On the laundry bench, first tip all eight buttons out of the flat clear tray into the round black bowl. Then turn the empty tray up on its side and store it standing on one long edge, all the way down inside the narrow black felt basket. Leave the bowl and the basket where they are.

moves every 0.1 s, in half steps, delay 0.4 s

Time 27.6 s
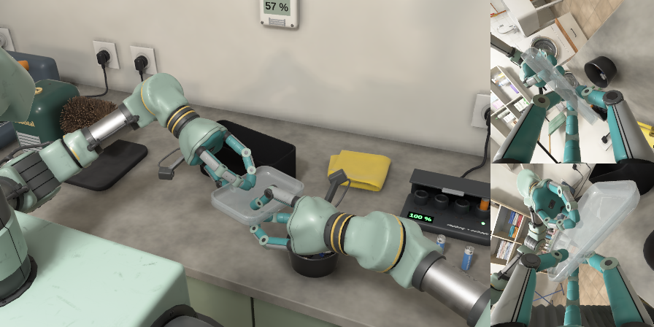C533 R499641427426524563519597485012t500485646i508511646m490508647e580627330 L493639446567548443463588530003t500515646i503495646m494496646e397631442

Ri510500499 Li471518472
R502496495i503498501
R507494488i498497502
R520490477i494496502
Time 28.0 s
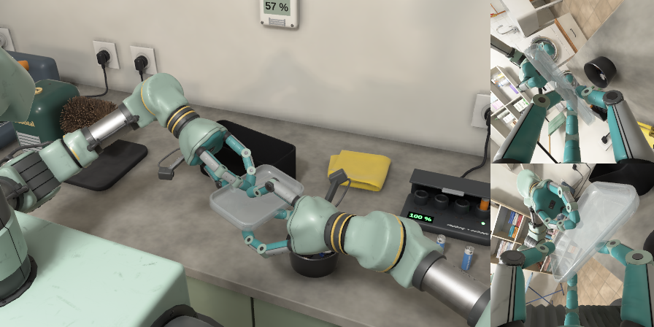C533 R499641427426524563519597485067t500461647i542525643m467519647e580627330 L493639446567548443463588530002t500514646i504496646m494497645e397631442

R531486468i492495502
R541480461497500495500i490495502 L497492499506502499500
R549474457493500490500t500495500i494496502m496502500 L498486501516504497500
R549466457484500481500t500487500i504503501m489506500 L498472505532508494500
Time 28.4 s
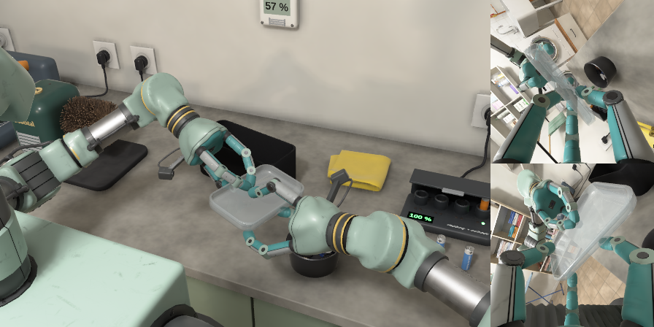C533 R500641426426524563519597485071t500461646i547524644m466519647e580627329 L493639446567548443463588530002t500514646i504496646m494496645e397631442

R548460460477500473500t500479500i513509500m482510500 L499460512549510491500m529517473
R545464473470500463500t500476500i520513500m477513500 L499450522562516491500
R540472490465500459500t500481500i516511500 L500448533570518489500
R533488513464500457500 L501450544572522493500i470517472
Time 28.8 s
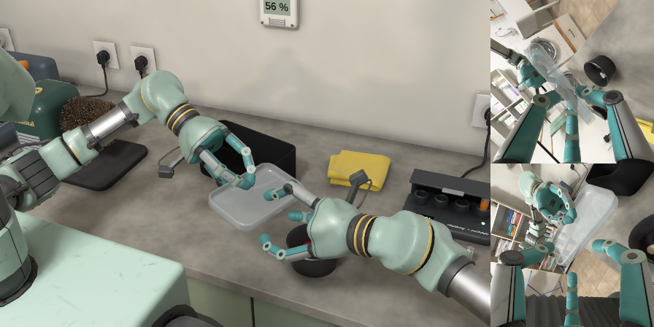C533 R508638420427528562522596483067t500459647i539520647m465520647e583624322 L493638446566550444464587535002t500514646i504496645m494497645e397630442

R529502533464500455500 L500454553573524495500
R525514544464500455500 L500460562572526497500
R523518549464500455500 L501468568572528502500
R520520548464500455500 L502474574571530505500
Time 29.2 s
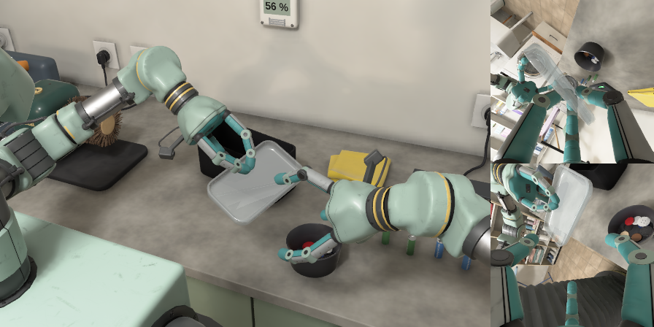C533 R516633416435553555541585467117t500433647i557533647m443533647e586610320 L493631451565564459474570566002t500514646i504496645m494497645e397621445

R518520549464500455500 L503480578570532509500
R513524547464500457500 L502484581569534510500
R509528547465500459500 L502486581568534513500
R500536547468500460500 L504488584565536516500
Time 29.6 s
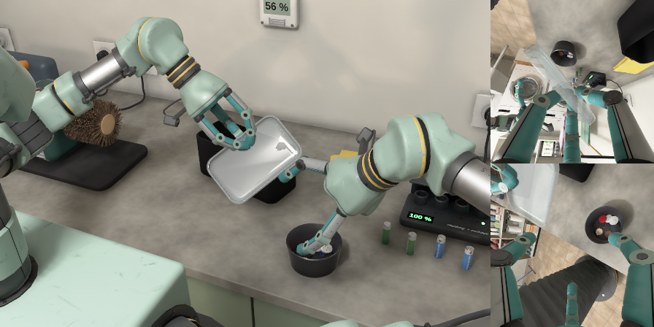C533 R521637423452578541560563451121t500431647i559535647m441534647e584599335 L494626463561576479487536593002t500514646i504496645m494497645e398608447

R493542547468500460500 L505492586565536521500
R487546543471500463500 L506496588563538526500
R487544539473500466500 L504498589562538529500
R489534529478500473500 L503502587558536530500t500476485
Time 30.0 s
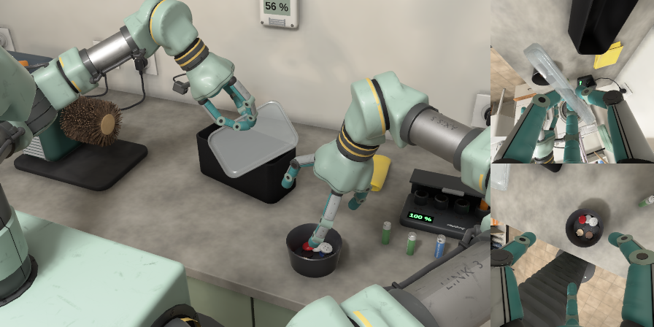C533 R525642431473594522572535440121t500431647i559535647m441534647e576589353 L495624478554584500506496600002t500514646i504496645m494497645e402598448

R494522520486500480500 L503510582556534531500
R496510511492500488500 L503516569548530528500
L503522554537524522500
L503518534525516515500
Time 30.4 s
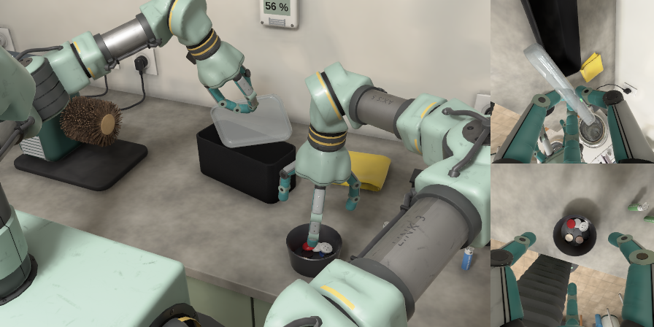C533 R524650438493600505577508437121t500431647i559535647m441534647e562584371 L495624494544588521531464588002t500514646i504496645m494497645e409590447

L500514520515508508500
hold
Li469516471
hold
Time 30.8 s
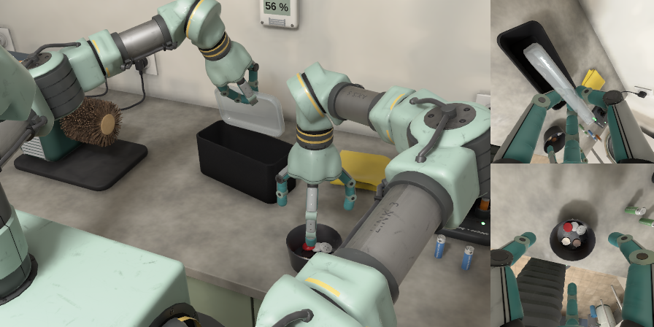C533 R523653440501600499577499436121t500431647i559535647m441534647e555583378 L496627507535586537552449569002t500514646i504496645m494497645e417587446

hold
Lm529518473
hold
R503498496 L500496496
L501496493
